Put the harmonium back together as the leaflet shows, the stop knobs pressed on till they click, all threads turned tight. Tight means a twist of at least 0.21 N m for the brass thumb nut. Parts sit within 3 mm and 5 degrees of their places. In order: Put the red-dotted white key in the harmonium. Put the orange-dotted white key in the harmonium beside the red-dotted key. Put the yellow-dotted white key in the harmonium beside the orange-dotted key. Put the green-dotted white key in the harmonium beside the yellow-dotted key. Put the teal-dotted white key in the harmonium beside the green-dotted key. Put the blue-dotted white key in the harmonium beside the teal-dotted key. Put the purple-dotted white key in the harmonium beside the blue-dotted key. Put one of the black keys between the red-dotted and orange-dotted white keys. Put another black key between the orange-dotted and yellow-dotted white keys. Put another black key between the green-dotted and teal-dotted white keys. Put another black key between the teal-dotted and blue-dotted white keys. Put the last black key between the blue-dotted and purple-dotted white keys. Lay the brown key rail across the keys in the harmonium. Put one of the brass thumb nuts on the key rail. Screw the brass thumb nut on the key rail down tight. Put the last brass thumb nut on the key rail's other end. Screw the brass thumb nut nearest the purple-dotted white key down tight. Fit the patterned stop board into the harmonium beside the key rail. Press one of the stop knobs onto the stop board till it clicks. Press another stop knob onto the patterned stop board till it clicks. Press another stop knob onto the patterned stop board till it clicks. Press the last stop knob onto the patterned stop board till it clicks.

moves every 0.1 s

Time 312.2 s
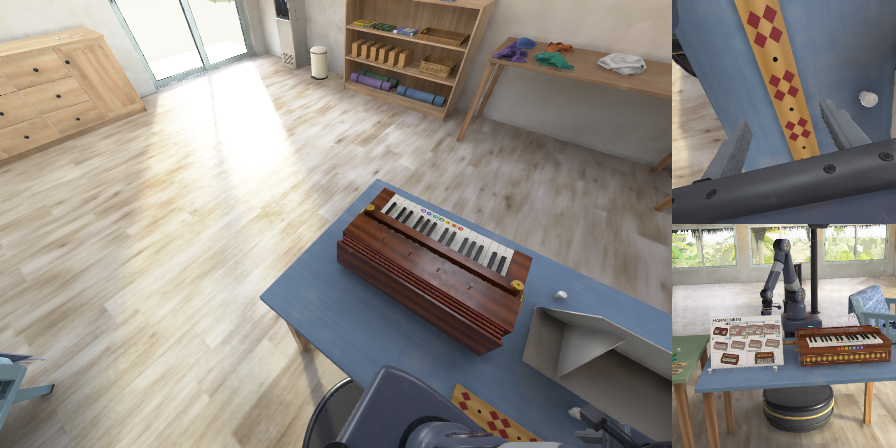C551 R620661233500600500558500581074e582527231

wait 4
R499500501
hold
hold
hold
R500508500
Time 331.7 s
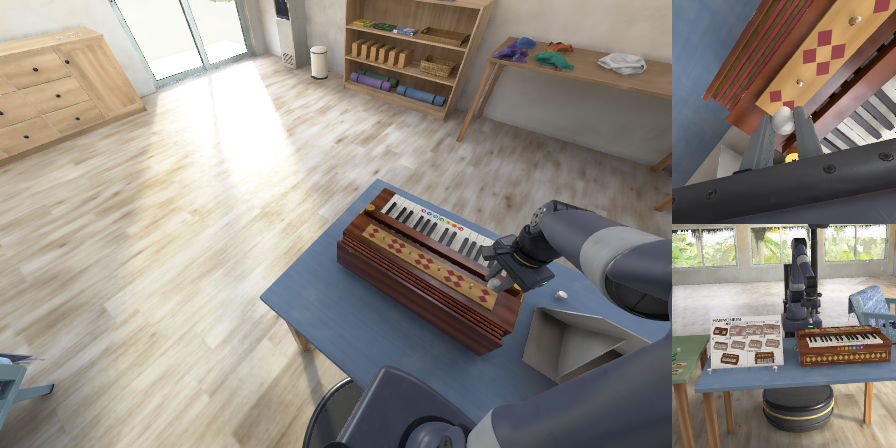C551 R598638314500600499467501594022e566527256

R490510512501495500500
R494514507501497501500
R498515502
R500510499500500500500
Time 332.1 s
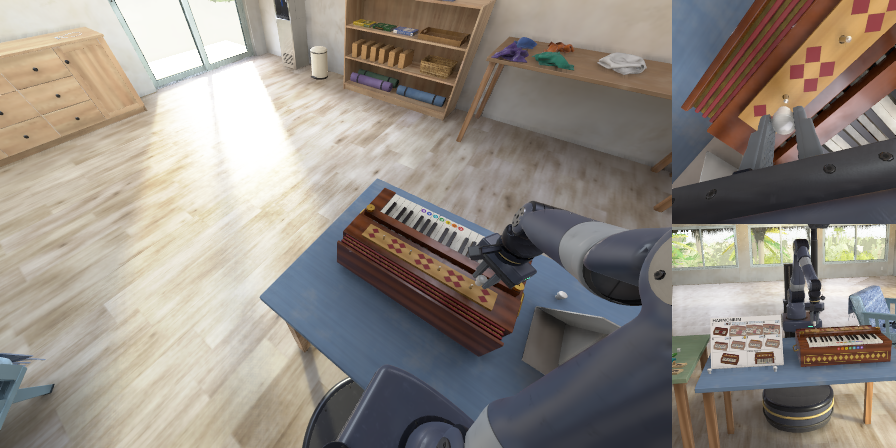C551 R595644318500600500463500593022e567529261

hold
hold
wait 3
R501500499
hold
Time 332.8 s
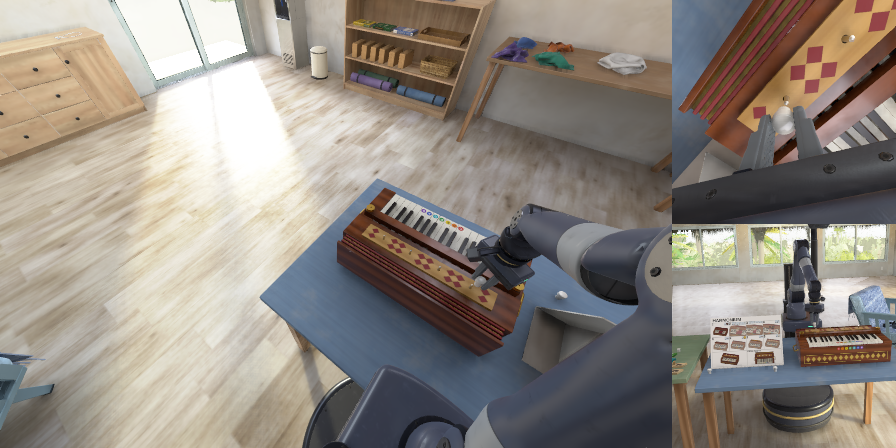C551 R596645318500600500463500593022e567529261

hold
hold
R499500499
R497501500
R496501500
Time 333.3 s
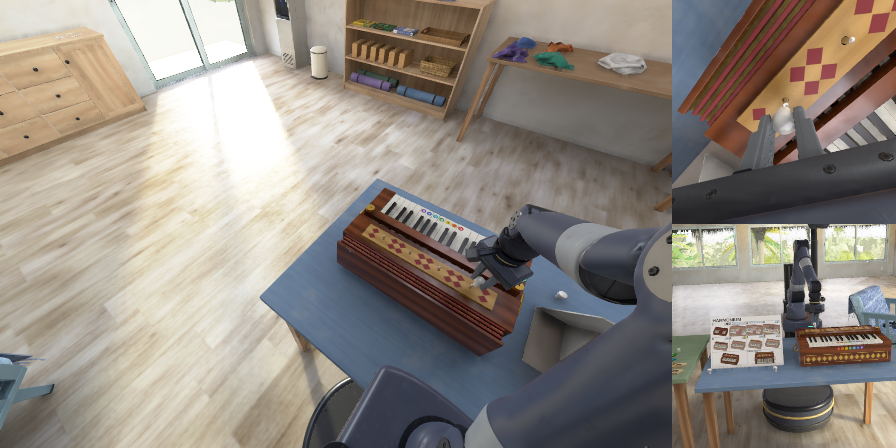C551 R595645318500600500463500593022e567529261

R495502500500499500500
R496503500
R499505500
R500505500
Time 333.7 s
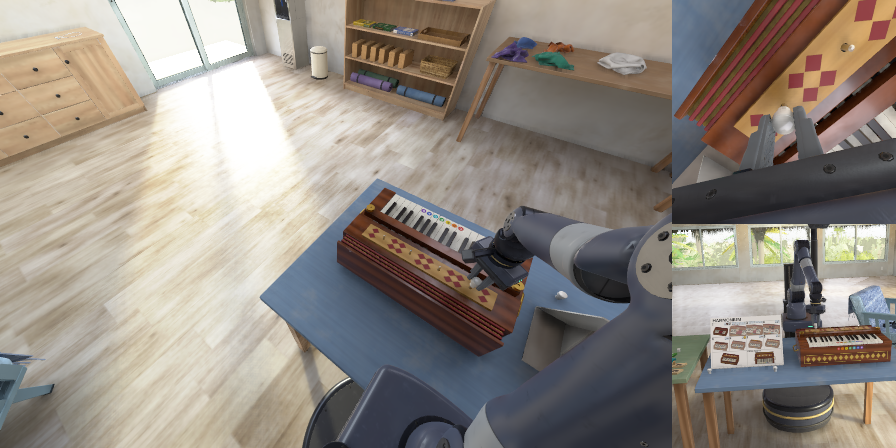C551 R594647318500600500462500592022e567530262

R500505499
R501506499
R501505499
R501505499
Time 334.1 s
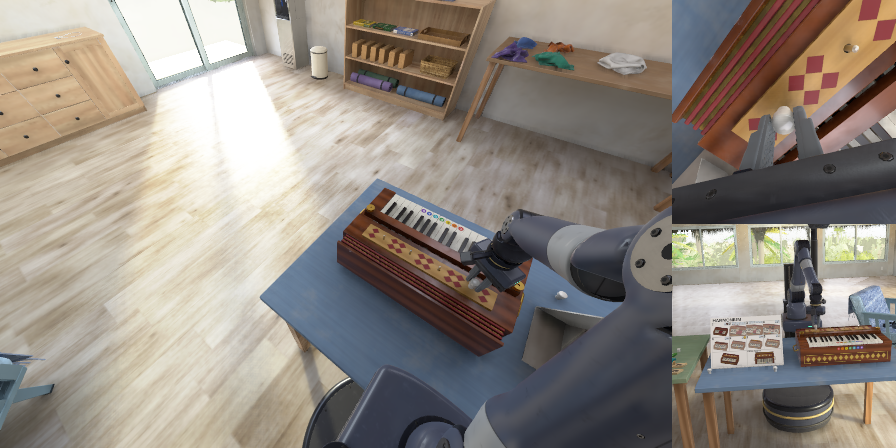C551 R594649318500600500462500592022e568530264

R500506499
R500508499
R501510499
R501510499
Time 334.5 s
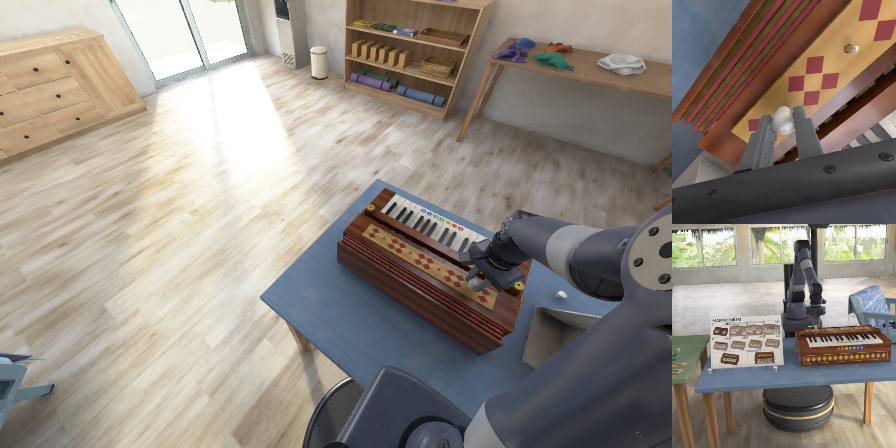C551 R594649318500600500462500593022e568530265

R501500500500500500500
R501500499
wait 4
R501499499
hold
R501498499
hold
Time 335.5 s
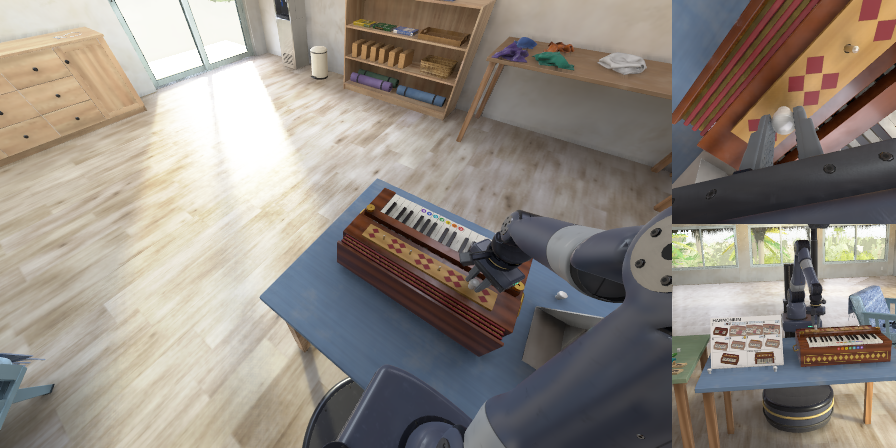C551 R593649318500600500462500593022e568530264

hold
R500499499
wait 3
R500499499500500500522
hold
hold
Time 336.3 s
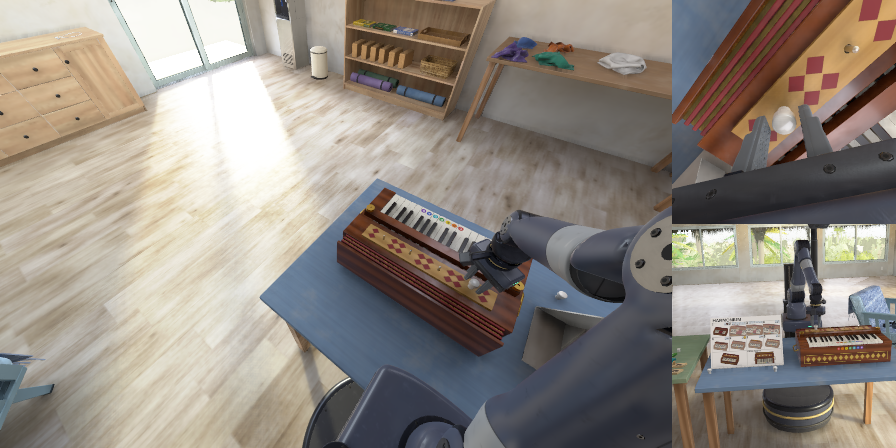C551 R593649318500600500462500593037e568530264

hold
hold
hold
R501496499
R501487499
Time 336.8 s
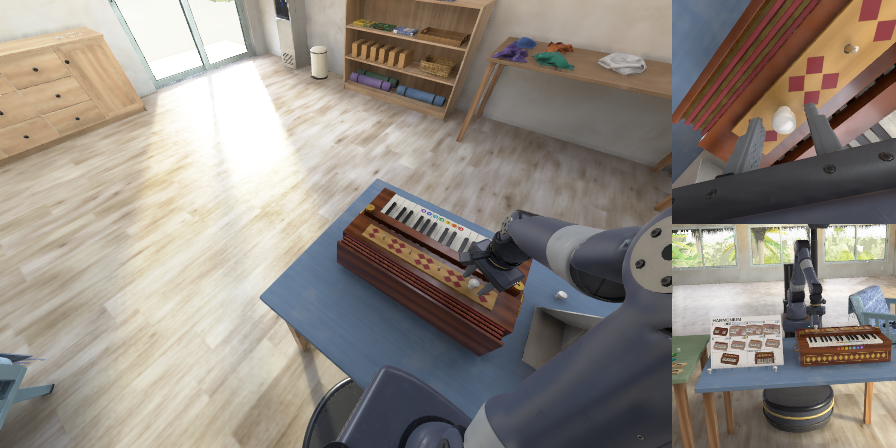C551 R593649318500600500462500592044e568530263

R501479498
R502476496500501500500
R505479492500503500500
R510487486500504500500
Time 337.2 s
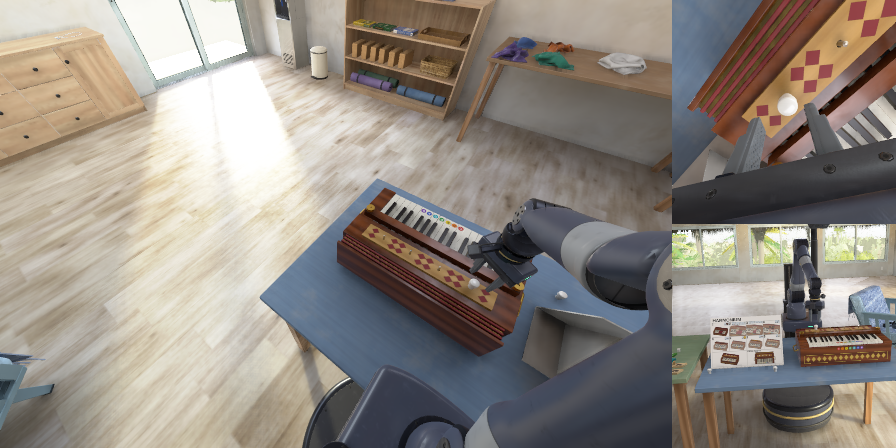C551 R595640317500600500464500593044e565527257

R513494481500504501500
R514498478500504501500
R514499478500505500500
R515499478500505499500
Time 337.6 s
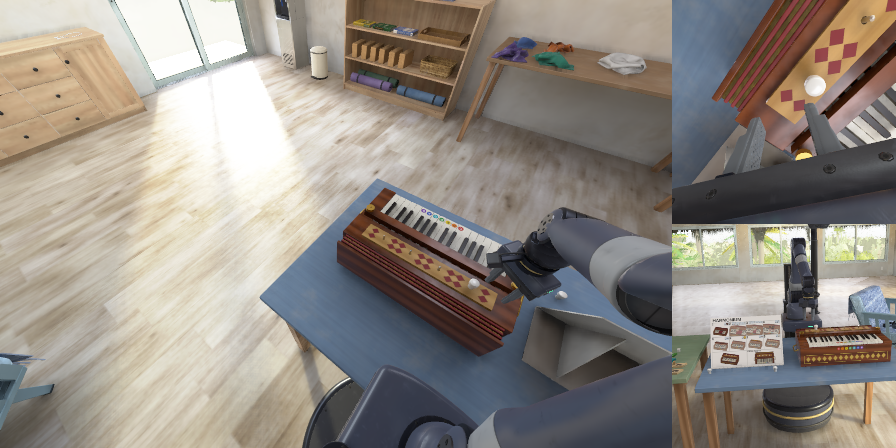C551 R600638308499600501470499595044e566526252

R515499478499504499500
R514499478499504500500
R515500477500505500500
R518500474500506500500
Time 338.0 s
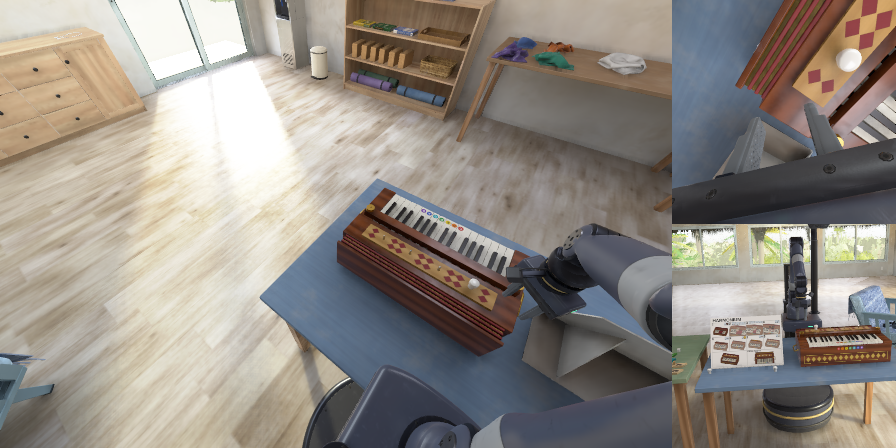C551 R607638299500600500477500597044e566525248

R522500468500506500500
R527500459500508500500
R531500453500509500500
R534500449499510500500
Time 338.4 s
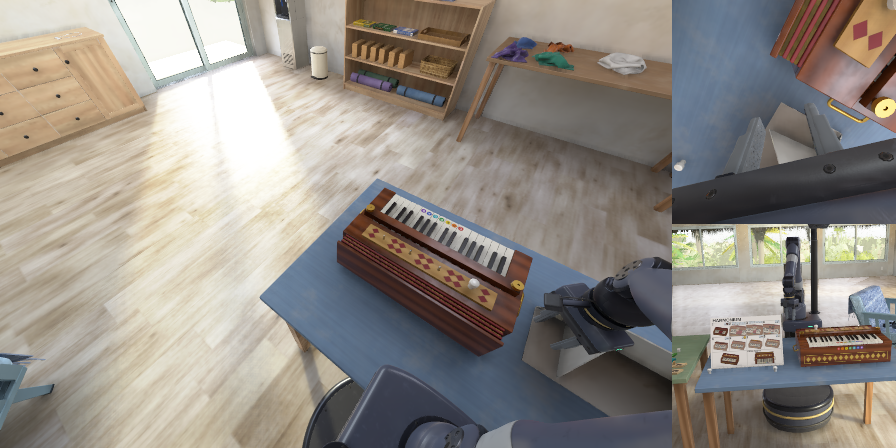C551 R618638282499600501488499599044e568524242

R535499447499511499500
R536499447499511499500
R536500447499511500500
R535500448499510500500
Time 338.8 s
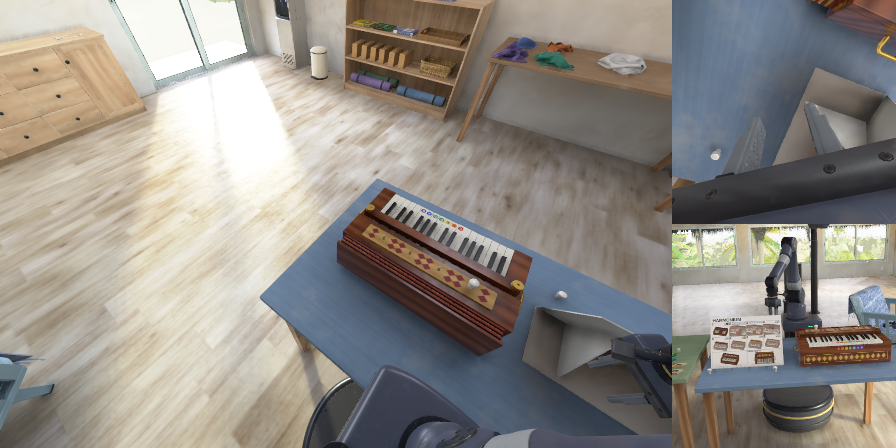C551 R633638260499600501504499600044e573525237

R535500448499510499500
R535500448499510499500
R535501448499511500500
R535504448499512500500
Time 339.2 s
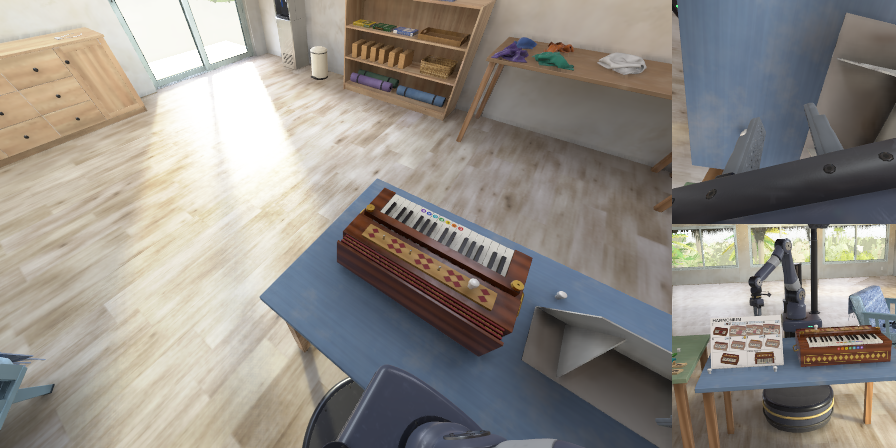C551 R648638238499600501520499598044e582527232

R535510449499512499500
R533518451499512499500
R530527456499513500500
R526536463499514500500
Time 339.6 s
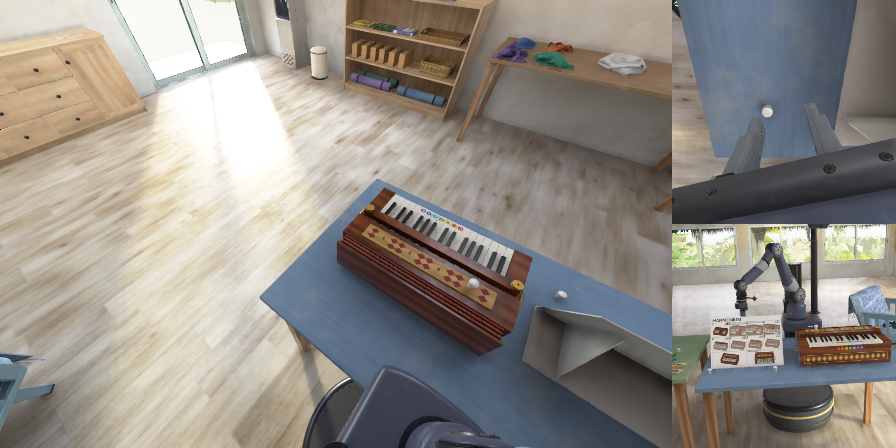C551 R662645217499600500538500593044e596534225

R523543468499514499500
R519546473499513499500
R516544478500512499500
R512536483500510499500
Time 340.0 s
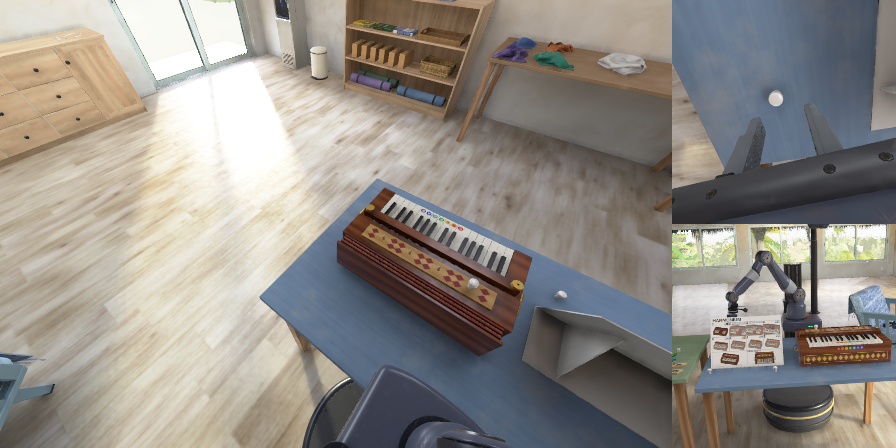C551 R670664205499600500555500583044e611546217

R509527487499508500500
R506521492499505500500
R504515495500503499500
R502507497
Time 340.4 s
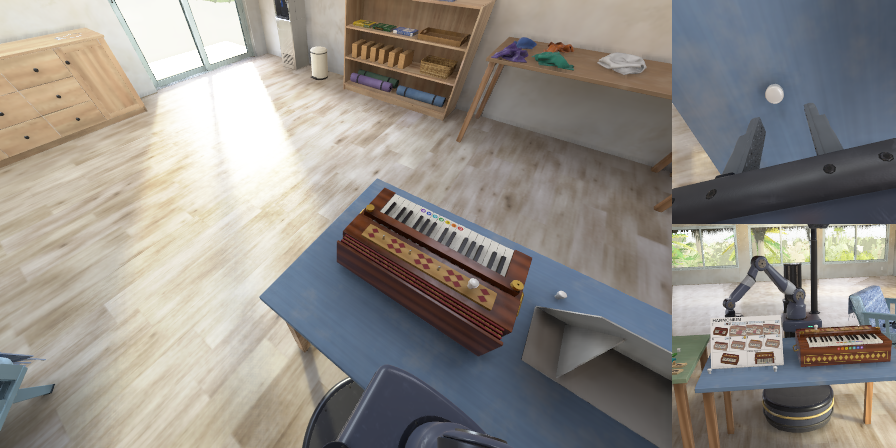C551 R673674201500600500562500578044e618553214

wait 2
R499499501
hold
R499499501
R499499502
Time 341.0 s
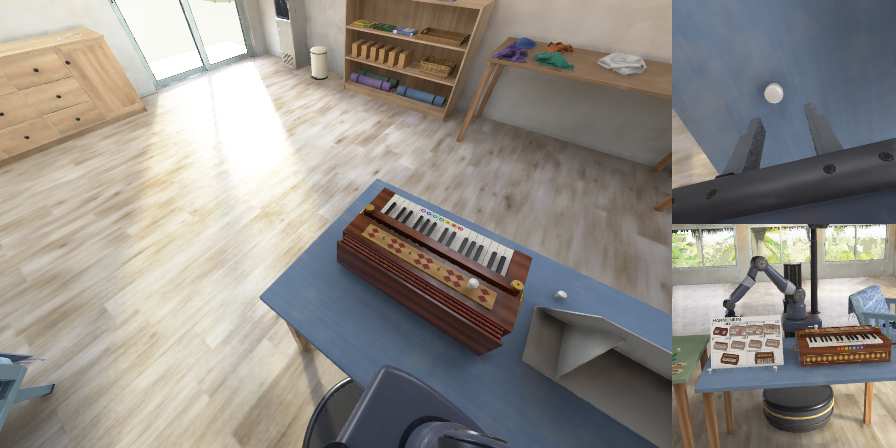C551 R673675201500600500562500578044e618553214

hold
hold
hold
R496505500
R492511500
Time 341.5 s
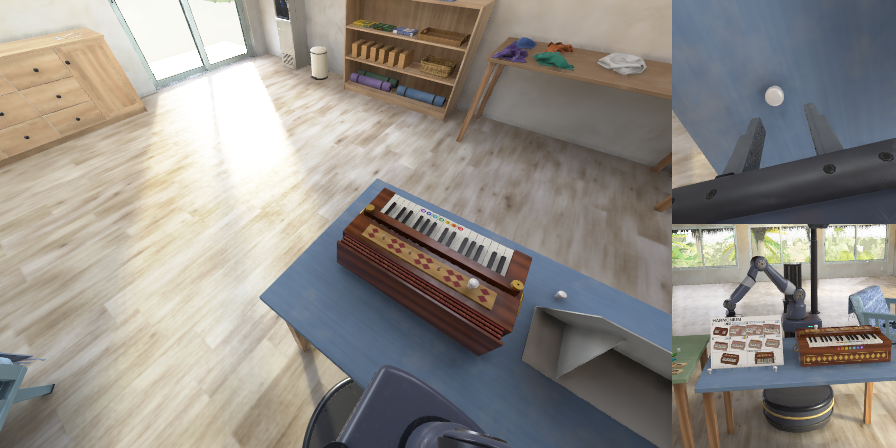C551 R672676201500600500562500578044e618553214

R490516500500499500500
R490519500
R493519500
R496518500
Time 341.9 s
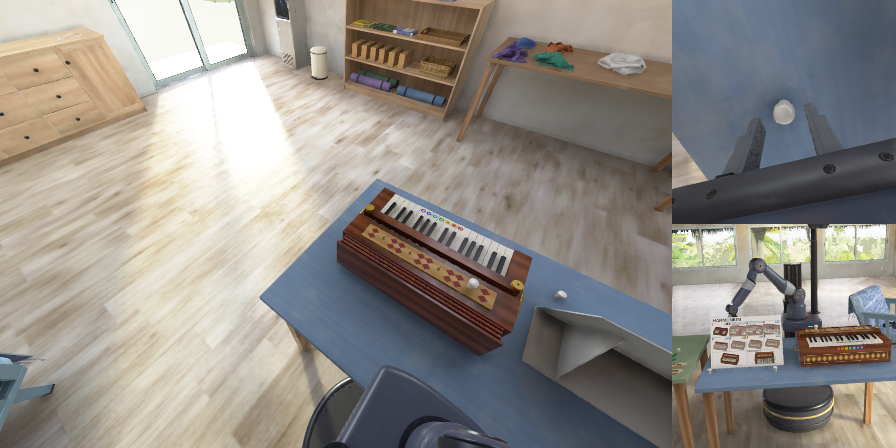C551 R669684201500600500562500579044e620556213

R499514500
R500512501
R500506501
hold
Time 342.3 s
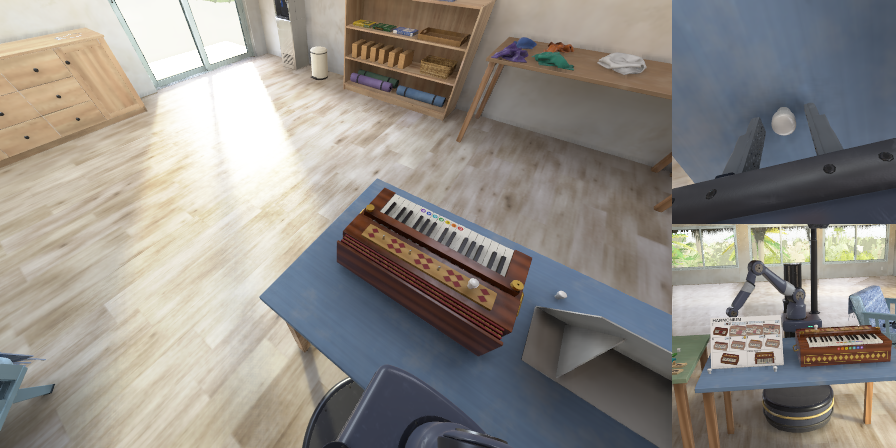C551 R669688201500600500562500579044e623560212

hold
R499500500500500500460
R499500500500500500460
R499499500500500500461
hold
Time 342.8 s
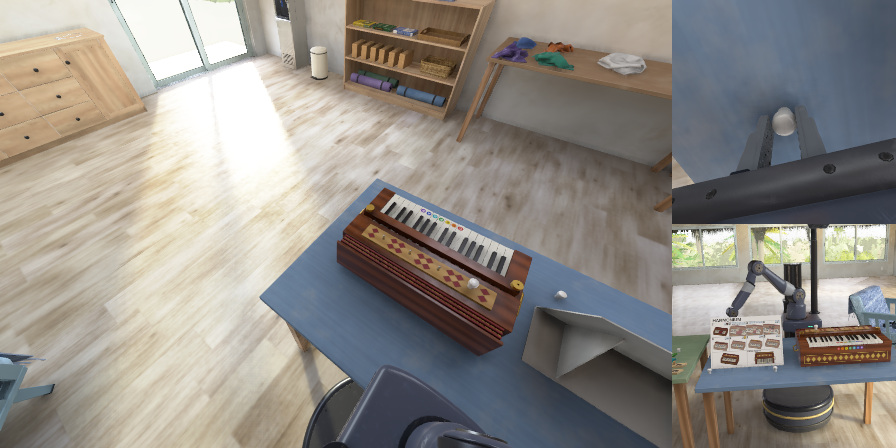C551 R669688201500600500562500579023e623559212

hold
hold
R500498500
R500490500
R499481501
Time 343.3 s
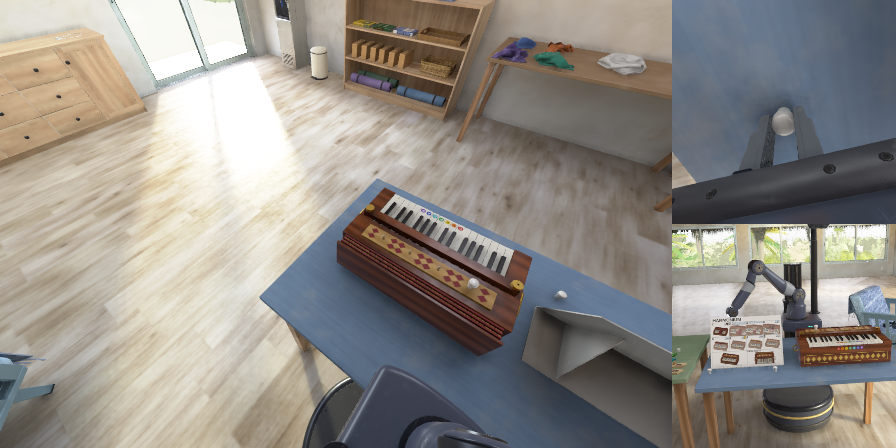C551 R669687201500600500562500579022e622558212

R497472504500497500500
R494468507500495500500
R491465512500492500500
R487462517500488500500
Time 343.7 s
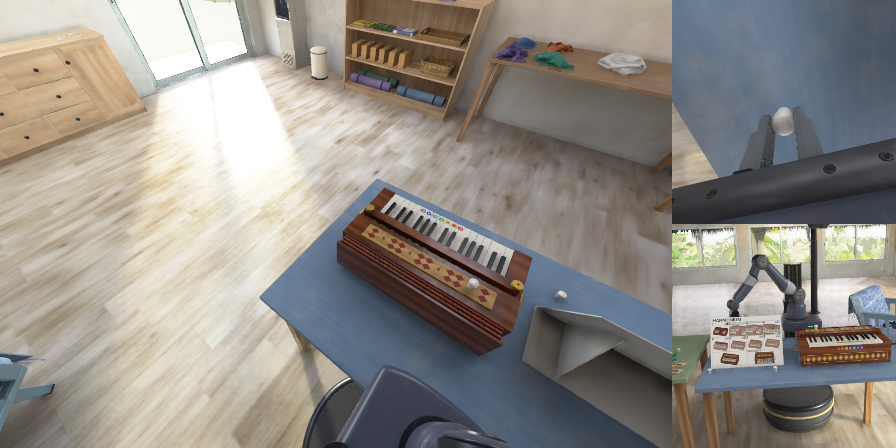C551 R667674204500600500556500583022e614549216

R484454523500484500500
R482449527500482501500
R479448531500481501500
R476451534500480500500
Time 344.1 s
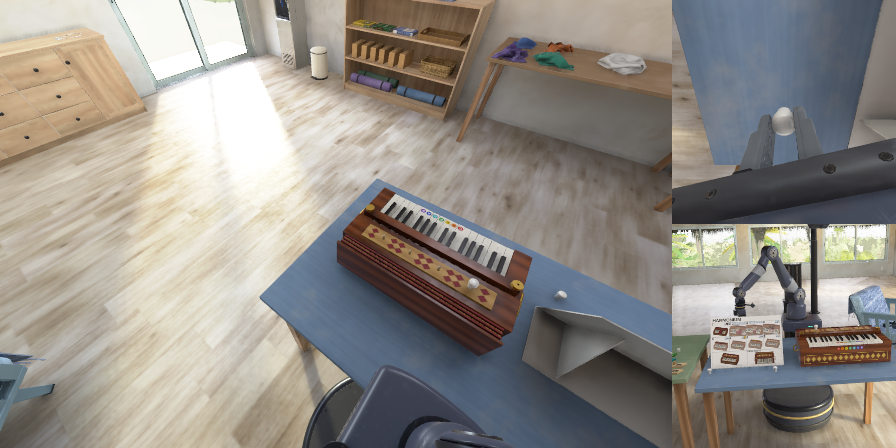C551 R659653215500600500532500595022e598535223

R472460539500480500500
R469469545500482501500
R465479550501483501500
R464489551501484501500
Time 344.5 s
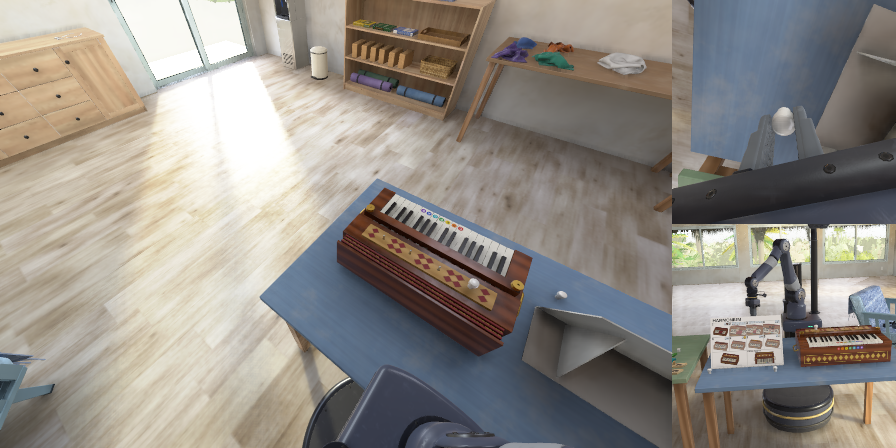C551 R646639234500600499505501600022e580527231

R464496552501485501500
R464499553500486500500
R463500554500485500500
R463500554501485501500
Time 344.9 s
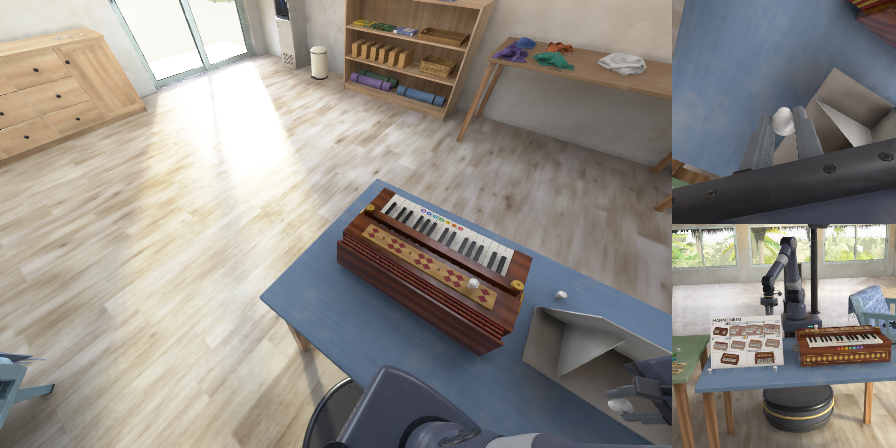C551 R630638256501600499482501598022e569524236

R464501553501486501500
R463501554501486501500
R463500555501486500500
R464500554501486500500
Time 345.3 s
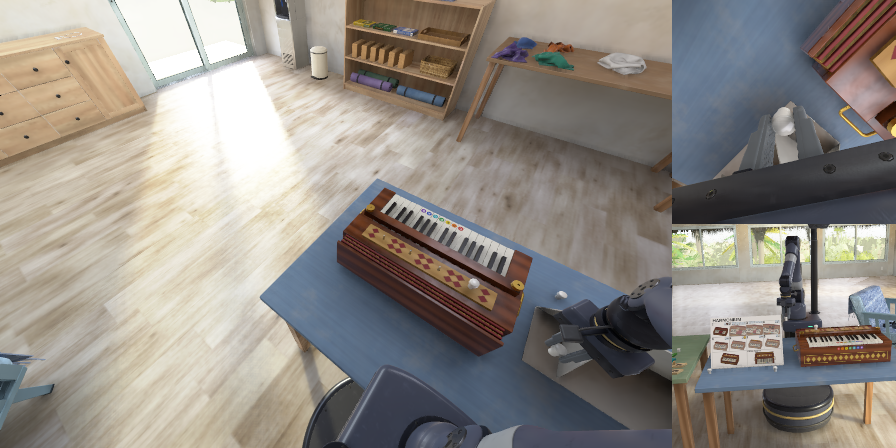C551 R615638279501600499462501592022e564523240

R464500554501486501500
R464501553501487501500
R464500553501487501500
R466500550501487501500
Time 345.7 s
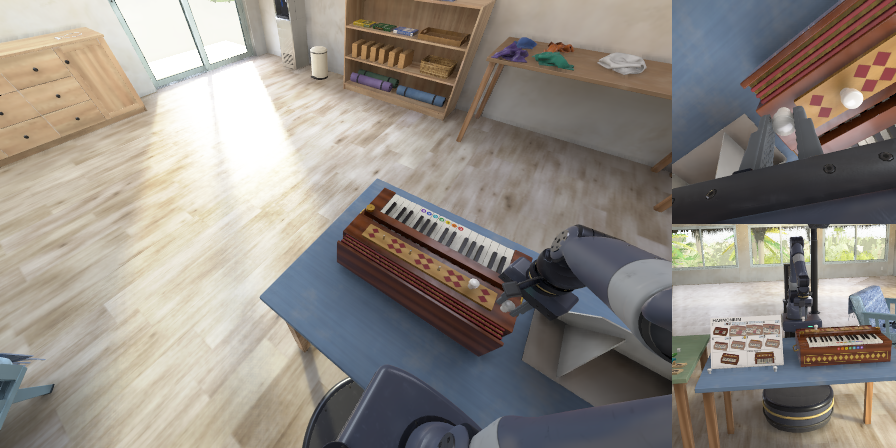C551 R599638302501600499444501583022e563524248

R472500542501489501500
R478501533501492500500
R482501526500493500500
R484500523500494501500
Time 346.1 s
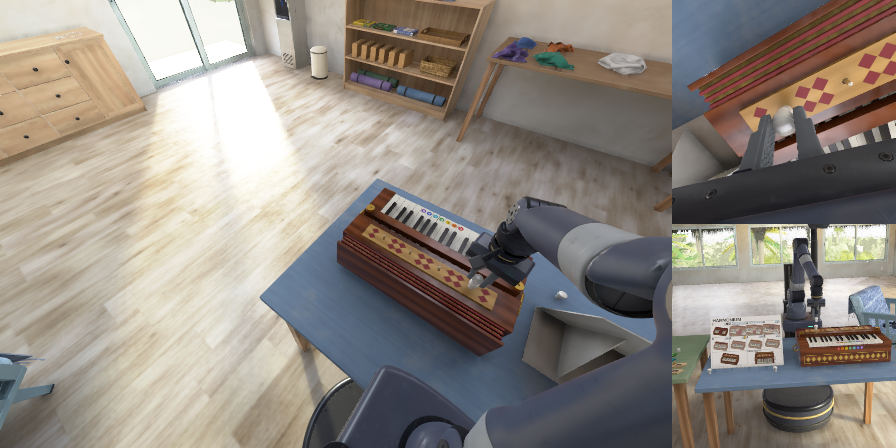C551 R589638317501600499433501574022e562526256

R486500522501494501500
R486500521501494500500
R485501521500494500500
R486501521500494500500
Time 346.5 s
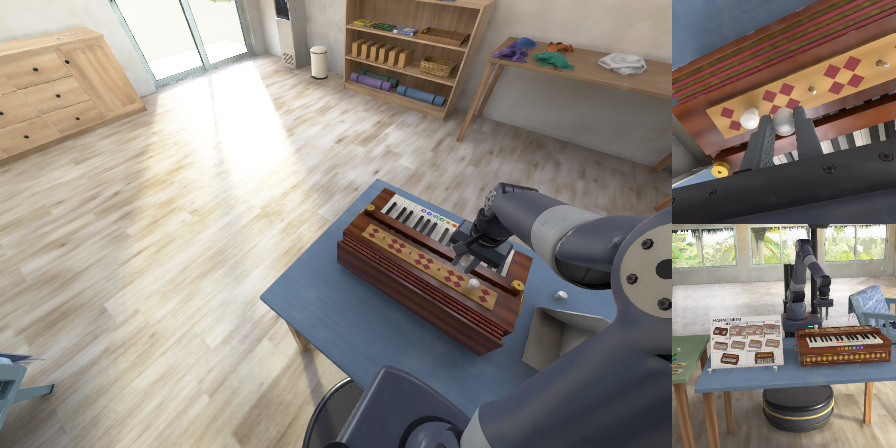C551 R582638326500600499426501568022e562528262

R487505519500494500500
R489509515501495500500
R493514510501496501500
R498515503
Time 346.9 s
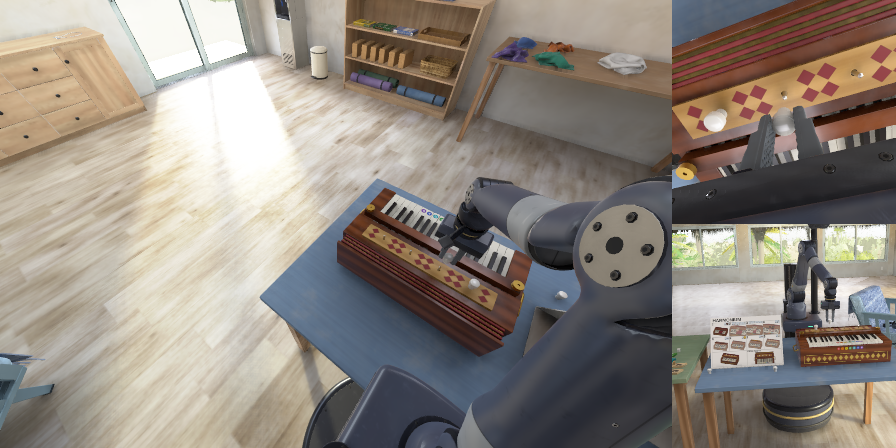C551 R578642333500600500421500562022e561531268

R500510500
hold
hold
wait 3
R501500498
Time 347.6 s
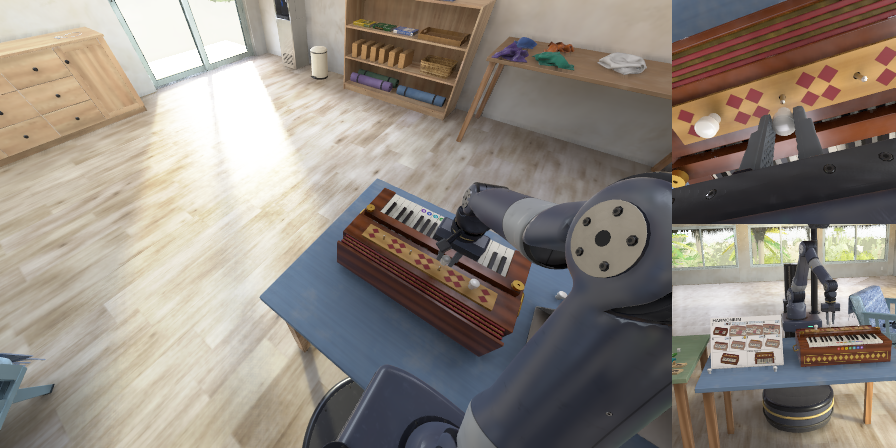C551 R577645333500600500421500562022e562532270

hold
R501499498
hold
hold
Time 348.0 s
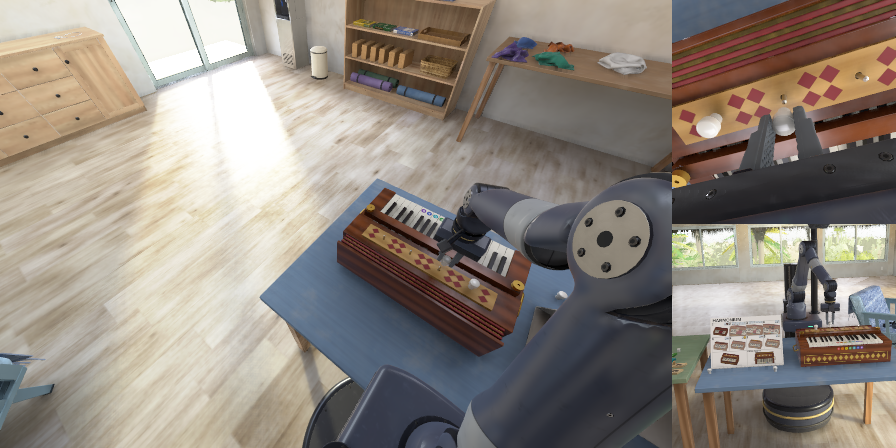C551 R578645333500600500421500562022e562532270

hold
R499500498
R497501497500500499500
R495501496
R496502496
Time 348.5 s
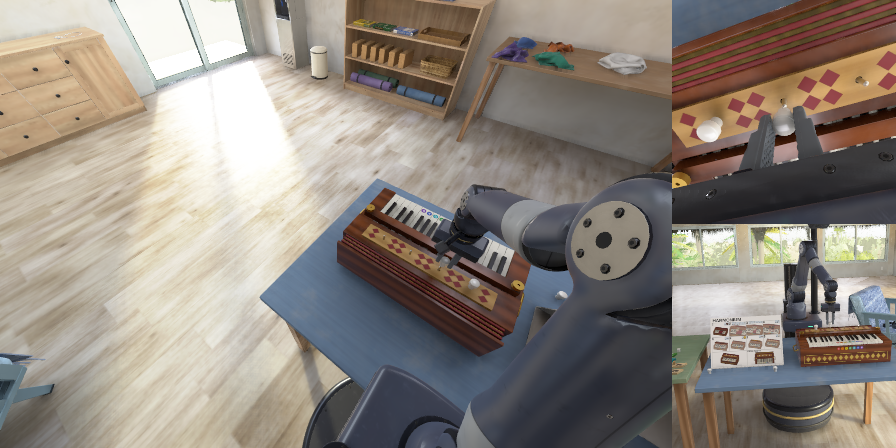C551 R576645332501600500421501562022e561532269

R498503497
R499504498
R500505499
R500505499
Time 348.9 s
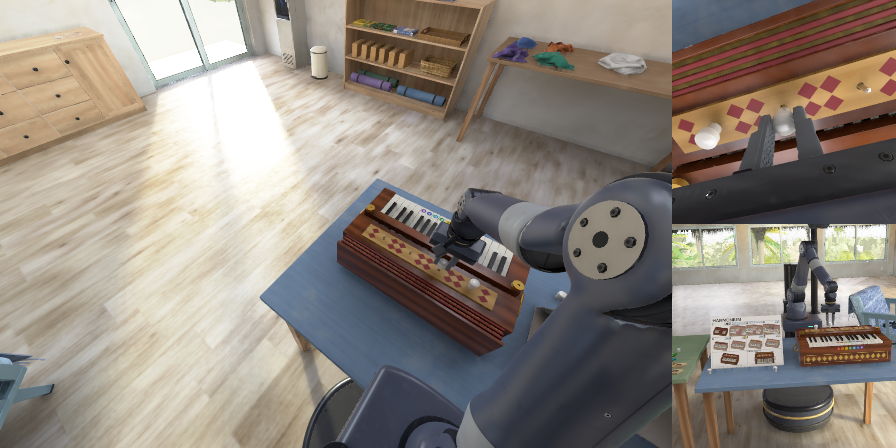C551 R576647332501600500421501562022e561532270

R500505499
R500504499
R501504499
R501504499
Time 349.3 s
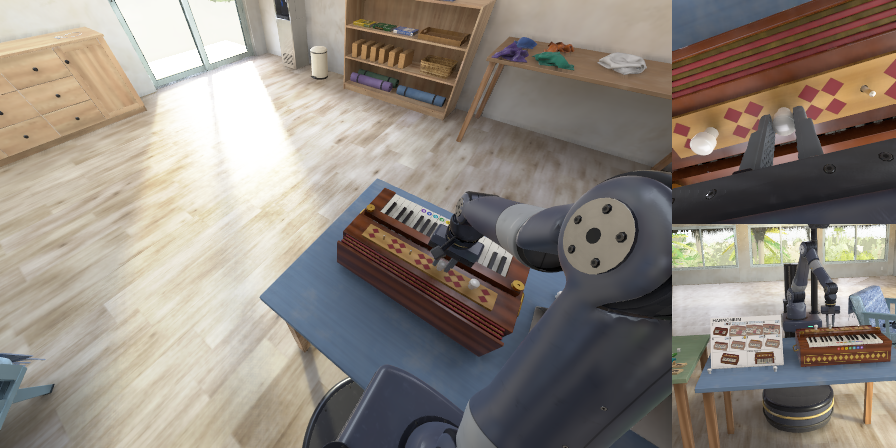C551 R576649332501600500421501562022e561533271

R501505499
R501507499
R501510499
R501510499
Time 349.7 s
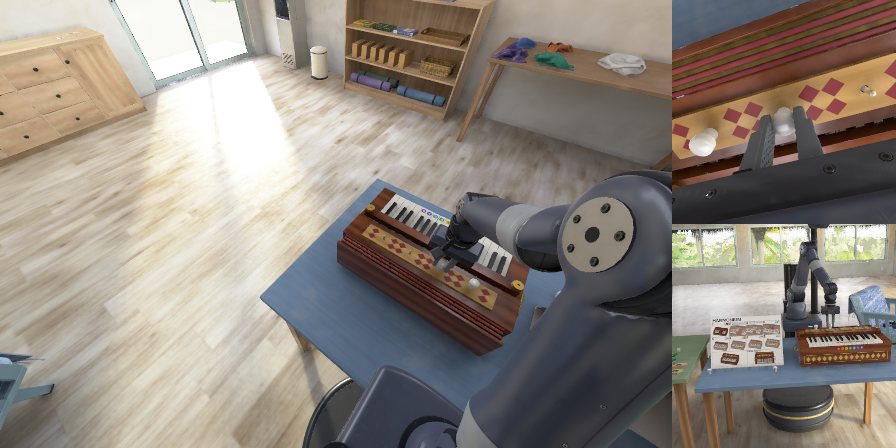C551 R576650332500600500421500562022e562533272

R501500500
R500500499
hold
hold
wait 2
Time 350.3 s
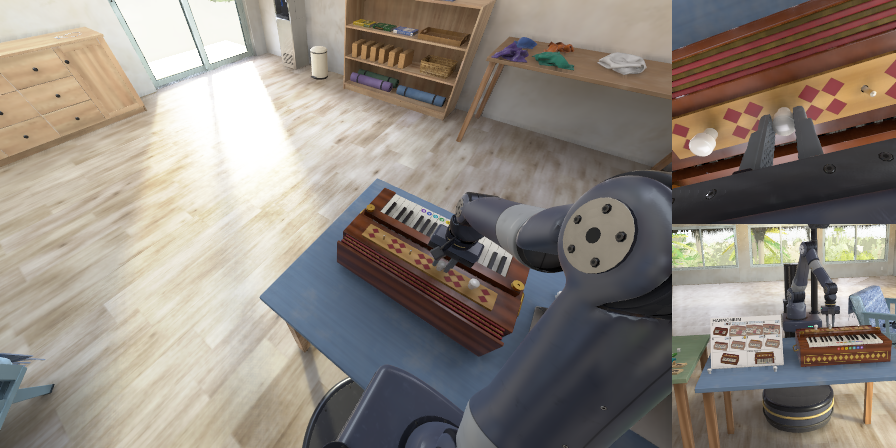C551 R576650331500600500421500562022e561533271

R501499499
hold
R500498499
hold
hold
R500499499
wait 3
R500499499500500500512
hold
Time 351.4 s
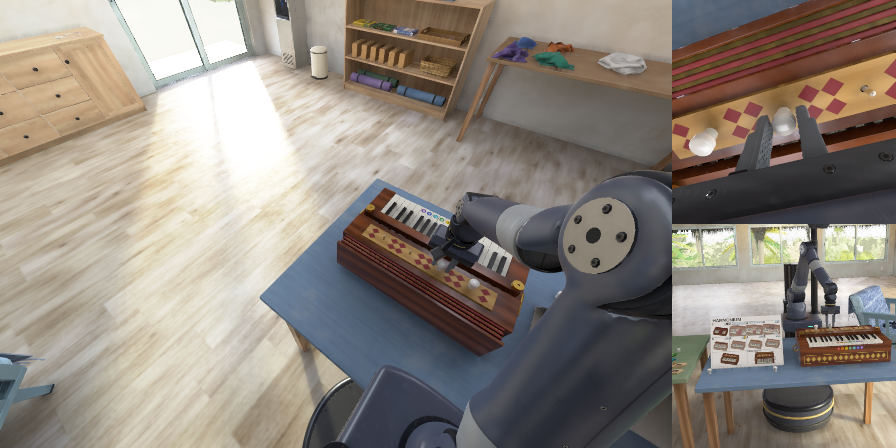C551 R576649332500600500421500562032e561533271

hold
hold
R501496499
R501488499
